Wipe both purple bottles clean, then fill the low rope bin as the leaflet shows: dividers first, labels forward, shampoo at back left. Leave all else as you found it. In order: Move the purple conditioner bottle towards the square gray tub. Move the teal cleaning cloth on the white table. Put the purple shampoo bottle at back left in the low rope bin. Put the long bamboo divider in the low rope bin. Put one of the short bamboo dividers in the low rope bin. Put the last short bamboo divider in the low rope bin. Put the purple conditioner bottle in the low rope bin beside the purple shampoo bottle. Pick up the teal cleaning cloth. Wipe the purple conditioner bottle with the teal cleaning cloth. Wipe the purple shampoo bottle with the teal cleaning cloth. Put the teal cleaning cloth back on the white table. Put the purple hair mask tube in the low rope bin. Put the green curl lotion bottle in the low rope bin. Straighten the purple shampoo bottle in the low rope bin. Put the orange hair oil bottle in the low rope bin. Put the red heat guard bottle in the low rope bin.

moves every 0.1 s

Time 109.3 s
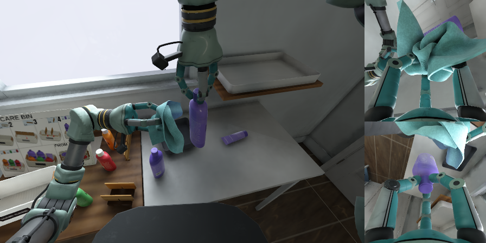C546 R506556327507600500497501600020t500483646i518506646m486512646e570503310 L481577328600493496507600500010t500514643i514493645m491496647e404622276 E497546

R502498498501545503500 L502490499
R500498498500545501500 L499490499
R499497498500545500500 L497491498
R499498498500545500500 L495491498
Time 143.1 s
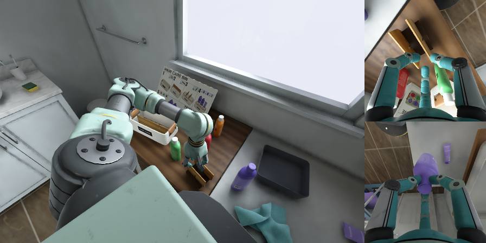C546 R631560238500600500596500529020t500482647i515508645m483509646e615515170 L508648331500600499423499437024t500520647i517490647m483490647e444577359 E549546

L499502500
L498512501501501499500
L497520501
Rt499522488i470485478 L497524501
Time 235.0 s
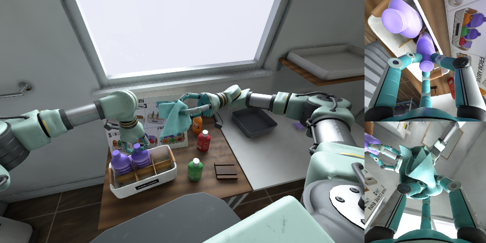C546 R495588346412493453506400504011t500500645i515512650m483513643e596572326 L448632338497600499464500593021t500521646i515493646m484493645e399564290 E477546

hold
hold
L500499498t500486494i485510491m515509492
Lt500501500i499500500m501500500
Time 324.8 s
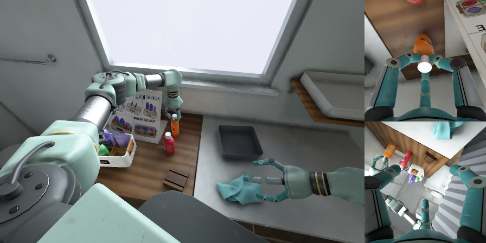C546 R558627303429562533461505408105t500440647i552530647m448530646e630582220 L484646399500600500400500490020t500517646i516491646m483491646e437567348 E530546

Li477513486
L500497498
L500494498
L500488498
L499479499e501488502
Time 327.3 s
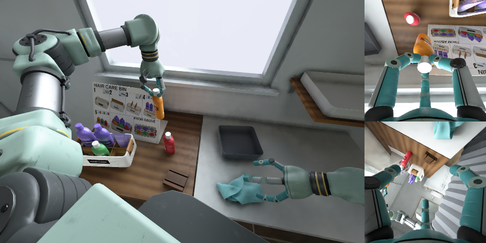C546 R558627303429562533461505408105t500440647i552530647m448530646e630582220 L464595384500600501406501465020t500516646i516491646m484490646e408539339 E530546

L448497458500480500500
L447498458500480501500
L447499459500480501500
L447499461499480500500
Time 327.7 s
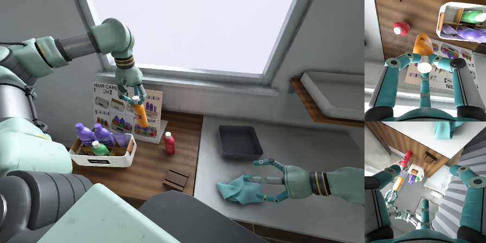C546 R558627303429562533461505408105t500440647i552530647m448530646e630582220 L445595369500600502418501443020t500516646i516491646m484490646e389543326 E530546

L445498464499480500500
L444498468500480500500
L442498473500480501500
L441498477500480501500
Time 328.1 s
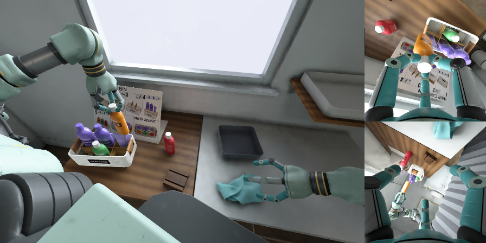C546 R558627303429562533461505408105t500440647i552530647m448530646e630582220 L425595358500600502434502425020t500516646i516491646m484490646e375552310 E530546

L439498482500480501500i469516478
L438498486500480500500
L436498490500479500500
L435499493500480500500e487505469
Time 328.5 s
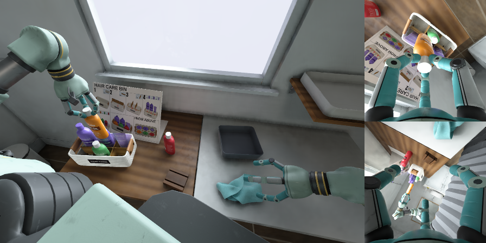C546 R558627303429562533461505408105t500440647i552530647m448530646e630582220 L403595353500600502455502411020t500516646i516491646m484490646e367560296 E530546

L436501495500480501500e489496473
L440504496500482501500e491495476
L449513497500485501500e494503481
L459523497501488501500e497512487
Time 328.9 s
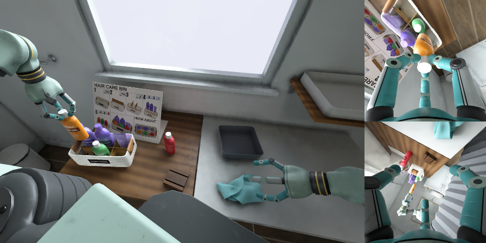C546 R558627303429562533461505408105t500440647i552530647m448530646e630582220 L381598352500600501477501403020t500516646i516491646m484490646e364560286 E530546

L473537498501491501500
L484543498
L493533498500498500500
hold
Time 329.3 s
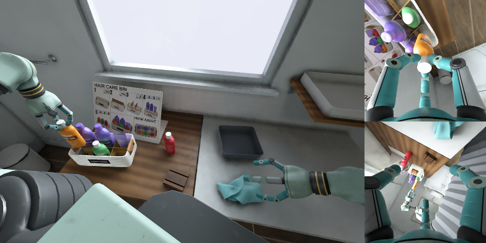C546 R558627303429562533461505408105t500440647i552530647m448530646e630582220 L374612352499600501485501401020t500516646i516491646m484490646e363566282 E530546

hold
hold
hold
Lt500477486m532517476
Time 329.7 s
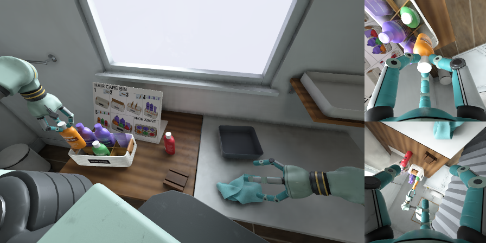C546 R558627303429562533461505408105t500440647i552530647m448530646e630582220 L373613352499600501485501401020t500516646i516491646m484490646e363566282 E530546

hold
hold
hold
L501508500501499500500e501506500
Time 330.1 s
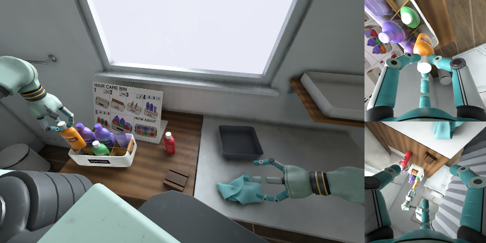C546 R558627303429562533461505408105t500440647i552530647m448530646e630582220 L373613352499600501485501401020t500516645i516490646m484490646e363566282 E530546

L501520501e502512500
L501532500e503517500
L501539499
L500542499
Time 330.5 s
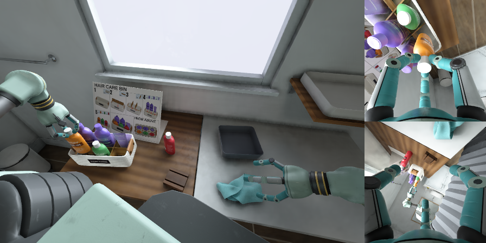C546 R558627303429562533461505408105t500440647i552530647m448530646e630582220 L374625352500600502486501401020t500516645i516490646m484490646e364571282 E530546

L500543499e504517499
L500539499e504517498
L501535498e504516499
L501527498e503511500
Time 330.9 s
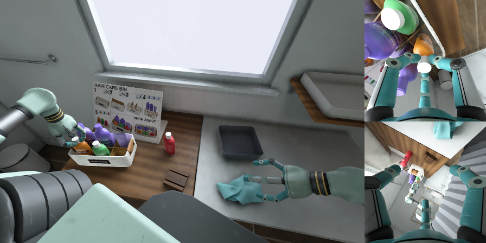C546 R558627303429562533461505408105t500440647i552530647m448530646e630582220 L374640352499600502486502401020t500516645i516490646m484490646e365577281 E530546

L501519498e503509501
L500509499
hold
hold
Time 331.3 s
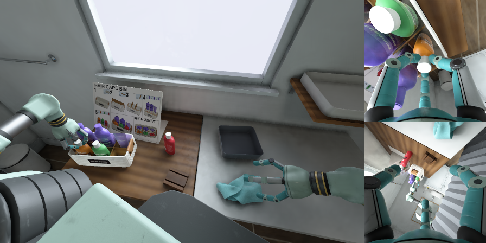C546 R558627303429562533461505408105t500440647i552530647m448530646e630582220 L373644352499600502486502401020t500516645i516490646m484490646e366579281 E530546

L501498498
hold
Lt500483491i476513485m526514483
Lt500494497i491505496m510505495
Lt500501500i501500500m499500500
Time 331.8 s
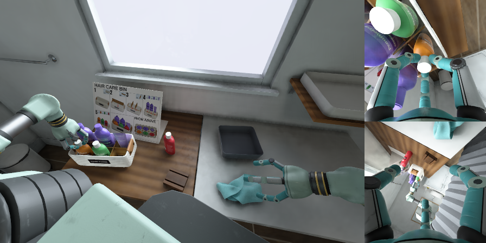C546 R558627303429562533461505408105t500440647i552530647m448530646e630582220 L374644352499600502486502401021t500517646i516490646m483490646e366579281 E530546

Lt500502500i501499500m498499500
Lt500503500i502499500m498499500
Lt500503500i503498500m497498500
Lt500509500i507496500m493496500
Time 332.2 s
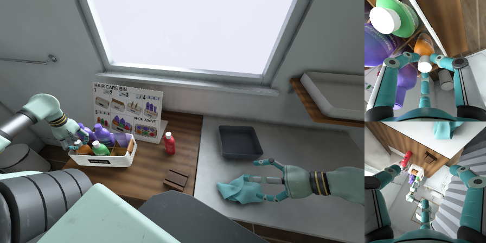C546 R558627303429562533461505408105t500440647i552530647m448530646e630582220 L374644352499600502486502401028t500520646i519489647m480488647e366579281 E530546

Lm495497500
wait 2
Lt500501501m499500500
hold
L500496498
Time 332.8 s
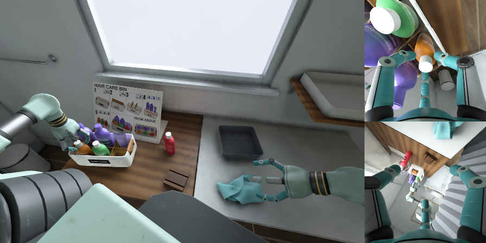C546 R558627303429562533461505408105t500440647i552530647m448530646e630582220 L374644352499600502486502401042t500529647i525485647m475486647e366579281 E530546

L500481498
L503466496e496487499
L517460489500499500500e495486496
L532464481500498500500e494486491
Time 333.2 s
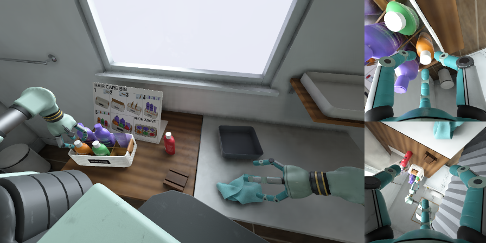C546 R558627303429562533461505408105t500440647i552530647m448530646e630582220 L375635351499600502486502401042t500529647i525485647m475486647e365576280 E530546

L545470474500497500500e494484491
L552474471500497500500e495484494
L557479473499496500500e497484503
L559484477499495500500e500484514
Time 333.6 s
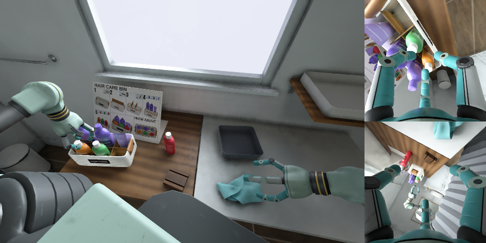C546 R558627303429562533461505408105t500440647i552530647m448530646e630582221 L392626342499600503490503401042t500529647i525485647m475486647e363571277 E530546

L562489484499495499500e503482526
L565494489499494499500e507479538
L566497496499494499500e513477550
L566498502499493499500e519476558
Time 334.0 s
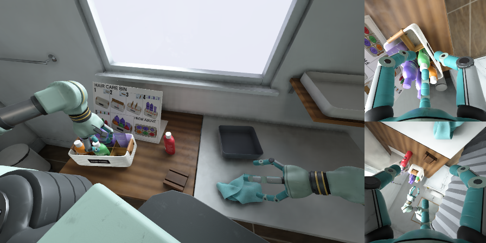C546 R558627304429562533461505408105t500440647i552530647m448530646e630582221 L415623339499600502497502400042t500529647i525485647m475486647e365563289 E530546

L565498508499494499500e527474564
L564499513500494499500
L562500518500494499500
L561502523500494499500
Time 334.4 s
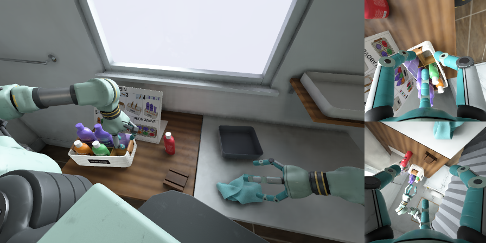C546 R558627303429562533461505408105t500440647i552530647m448530646e630582220 L438624343499600501505501400042t500529647i525485647m475486647e376554312 E530546

L559505527500494499500
L558508530500495499500
L556511532500496499500
L554513534500497499500
